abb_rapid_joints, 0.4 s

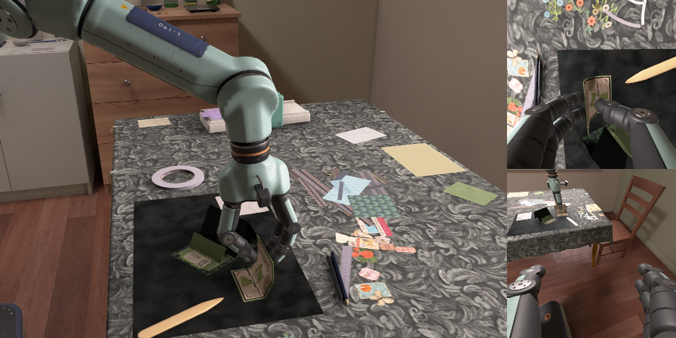R joints -23 18 -9 142 107 25 -75, 474 17 237, 38 66 -65, 87 -50 -1, 152, tips 0 -92 177, 15 90 178, -15 90 178. L joints 15 58 -59 63 18 69 1, 564 712 65, 1 8 -100, -13 -99 -8, 13, tips 0 17 176, 15 -19 178, -15 -18 178. Torso joints 483. Camera 1233 421 549, -84 35 -41, 39 92 -1
T_ROB_R: MoveAbsJ [-22.8,17.9,-9.1,141.9,107.4,24.9,-75.5], vmax, fine, tool0;
T_ROB_R: g_MoveTo 152.3;
T_ROB_R: Set_thumb [0.0,-91.8,176.7];
T_ROB_R: Set_index [15.2,90.1,178.2];
T_ROB_R: Set_middle [-15.2,90.1,178.2];
T_ROB_L: MoveAbsJ [15.4,58.4,-58.7,63.2,18.0,68.7,1.5], vmax, fine, tool0;
T_ROB_L: g_MoveTo 13.3;
T_ROB_L: Set_thumb [0.0,17.0,176.3];
T_ROB_L: Set_index [15.2,-19.4,177.9];
T_ROB_L: Set_middle [-15.2,-18.2,178.5];
Set_torso [482.6];

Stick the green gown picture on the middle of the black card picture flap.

T_ROB_L: MoveAbsJ [16.6,58.7,-58.3,61.7,17.8,69.8,1.2], vmax, fine, tool0;
T_ROB_L: g_MoveTo 0.0;
T_ROB_L: Set_thumb [0.0,10.5,176.3];
T_ROB_L: Set_index [15.2,-11.5,177.9];
T_ROB_L: Set_middle [-15.2,-10.4,178.2];
